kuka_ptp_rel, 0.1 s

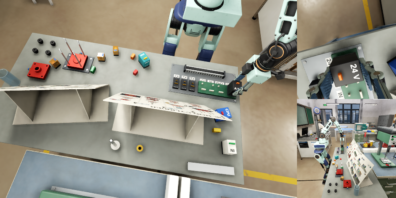R joints -20 34 11 117 -13 30 -50, 407 202 72, 0 -1 -100, 100 0 0, 55. Torso joints 384. Base. Camera 848 -194 778, -39 -1 -92, -16 98 5

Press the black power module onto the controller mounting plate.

PTP_REL {A1 -0.17, A2 0.74, A3 -0.21, A4 -0.14, A5 -0.21, A6 -0.57, A7 0.17}
GRIP(45.8)
